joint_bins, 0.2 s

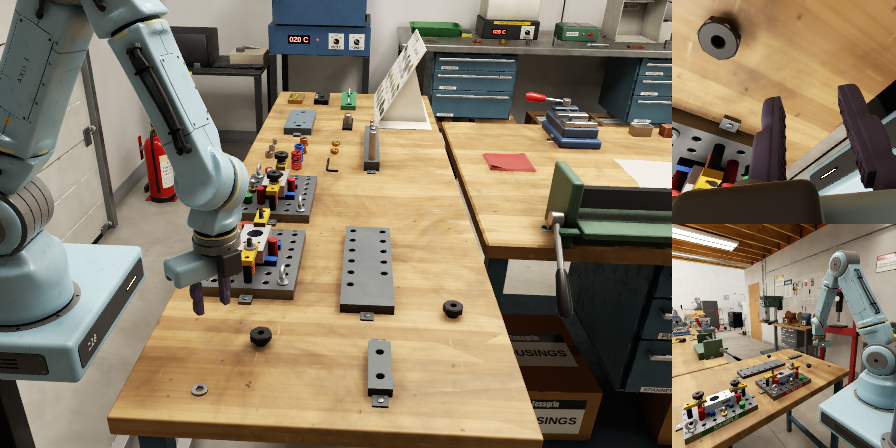R joints -1 22 -14 133 4 31 16, 413 -66 88, 0 0 -100, -73 -69 0, 33. Torso joints 569. Base. Camera 617 -812 600, -4 89 -45, 100 5 2

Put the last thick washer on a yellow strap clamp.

158 140 136 126 134 117 97 118 128 128 128 128
